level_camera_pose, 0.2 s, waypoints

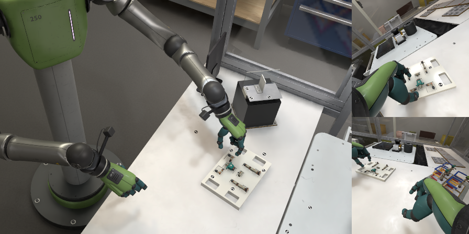R -60 1099 665, 32 87 36, 79 -4 -61, 31, tips 15 15 124, 15 78 125, 6 43 74, -10 40 66, -21 39 59. L 258 1135 830, -5 98 -18, -86 5 50, 30, tips 15 -15 124, 15 -78 125, 6 -43 75, -10 -40 66, -21 -39 59. Camera 1241, 5 76 65, 100 -6 0
R485775416532587536579496439031t500500500i500500500m500500500r500500500l500500500 L564784458495598482414505550030t500500500i500500500m500500500r500500500l500500500

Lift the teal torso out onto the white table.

R486780413527591533579499439031 L566792457494599492420500560030r500500499l500500499
